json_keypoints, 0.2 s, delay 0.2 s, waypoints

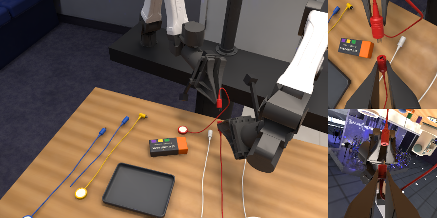R 365 103 965, 61 79 1, -75 59 -30, 13. L 411 144 929, -17 -61 -78, -76 58 -29, 13. Camera 939 257 1506, -62 -34 -71, -48 88 -1
{"right": {"points": [291.7, 8.2, 964.0, 377.3, 93.6, 970.3, 352.7, 112.7, 960.4]}, "left": {"points": [431.7, 217.2, 1022.0, 398.9, 154.0, 924.0, 423.9, 134.8, 933.6]}}

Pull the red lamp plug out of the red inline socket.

{"right": {"points": [291.9, 5.2, 963.3, 373.4, 93.9, 967.7, 356.2, 107.1, 960.3]}, "left": {"points": [427.3, 213.2, 1018.7, 398.5, 147.1, 922.0, 416.0, 133.7, 928.7]}}
